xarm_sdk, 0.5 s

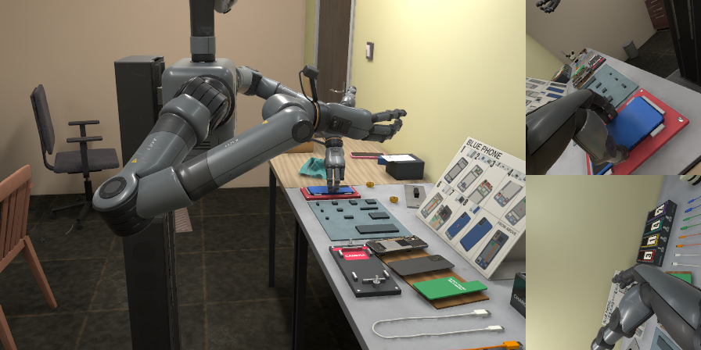R 432 -252 432, 61 77 17, 76 -51 -42, 96, tips 17 -13 122, 29 106 123, 6 107 125, -18 107 121. L 460 361 35, 2 -4 -100, 0 100 -4, 53, tips 18 -10 124, 27 -80 125, 6 -78 124, -13 -42 60. Base. Camera 160 -1278 610, 3 95 -31, 100 -3 1
right.set_servo_cartesian([431.7, -252.1, 432.3, -67.2, -63.2, -58.9])
right.set_gripper_position(850)
right.move_thumb(16.8, -12.7, 121.9)
right.move_index(29.1, 106.0, 123.5)
right.move_middle(5.6, 107.0, 124.6)
right.move_ring(-18.0, 106.8, 121.1)
left.set_servo_cartesian([459.9, 361.1, 35.4, -177.8, 1.1, 179.9])
left.set_gripper_position(466)
left.move_thumb(17.5, -9.9, 123.5)
left.move_index(26.6, -80.4, 124.8)
left.move_middle(5.6, -77.7, 124.0)
left.move_ring(-13.4, -41.7, 59.5)
base.move(0.0, 0.0, 0.0)

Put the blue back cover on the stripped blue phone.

right.set_servo_cartesian([432.7, -251.6, 432.1, -67.4, -63.2, -58.8])
left.set_servo_cartesian([459.6, 362.5, 41.5, -177.8, 0.9, 180.0])
left.set_gripper_position(593)
left.move_thumb(16.8, -2.0, 123.5)
left.move_index(27.6, -91.2, 124.9)
left.move_middle(5.6, -91.1, 125.0)
left.move_ring(-13.4, -40.6, 65.1)
